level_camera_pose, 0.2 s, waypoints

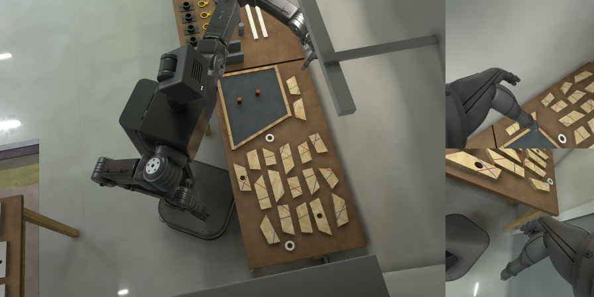R -157 1552 348, -30 95 10, 89 32 -31, 81, tips 13 -10 103, 18 89 104, 3 90 105, -11 90 102, -24 88 86. L 317 1143 784, -10 94 -32, -98 -14 -11, 81, tips 13 11 103, 20 -89 104, 5 -90 105, -8 -34 56, -18 -33 51. Base. Camera 1645, -2 93 38, 100 3 0
R461888337470595510589532469081t500500500i500500500m500500500r500500500l500500500 L579786446490594468402486489081t500500500i500500500m500500500r500500500l500500500 B500500500

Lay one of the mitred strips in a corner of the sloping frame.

R461888337470595511590532469081 L582808441487588454409471470081r500501500
